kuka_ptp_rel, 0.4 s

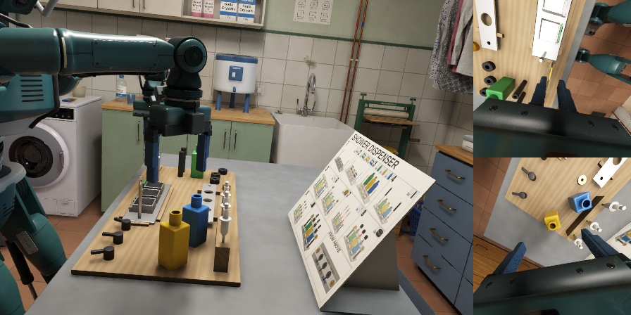R joints 107 50 -101 84 -80 94 -106, 517 -310 211, 0 -1 -100, 66 75 0, 110. L joints 107 44 -105 120 -80 81 -17, 381 150 153, 0 0 -100, -100 0 0, 22. Torso joints 422. Base. Camera 590 -981 426, 5 96 -26, 99 -2 10

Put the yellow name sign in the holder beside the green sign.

R: PTP_REL {A1 0.41, A2 -0.02, A3 0.14, A4 -0.03, A5 0.19, A6 0.46, A7 0.03}
L: PTP_REL {A1 -5.66, A2 2.51, A3 -7.01, A4 0.28, A5 -9.21, A6 -7.44, A7 -1.34}
SET_torso({t1 -3.8})
